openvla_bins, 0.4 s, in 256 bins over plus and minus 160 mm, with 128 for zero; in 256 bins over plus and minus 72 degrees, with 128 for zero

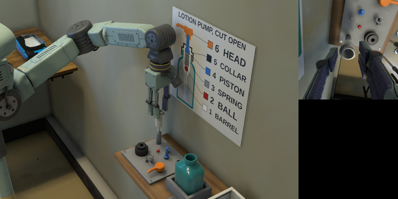R 33 28 1316, 0 85 53, -73 36 -59, 40. Camera 871, 0 -85 -53

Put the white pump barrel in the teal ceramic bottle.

128 128 128 128 128 128 35
